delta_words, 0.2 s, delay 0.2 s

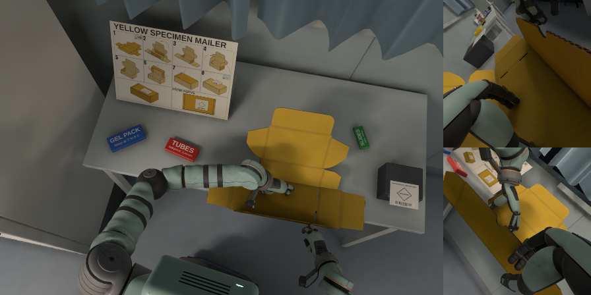R 267 1217 156, -13 94 31, -7 -32 95, 15, tips 13 25 104, 18 53 106, 3 53 106. L 184 1256 304, 1 100 0, -100 1 1, 68, tips 12 0 105, 17 -79 106, 3 -81 105. Base. Camera 2070, 0 94 35, 100 0 0

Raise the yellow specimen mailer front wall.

R right 29 down 6 near 8 tipnear 4 cw 8 tipleft 12 open 1t500499500i500500500m501501499 L left 2 down 8 tipaway 0 open 1t501501500i500500500m500501500 B500500500
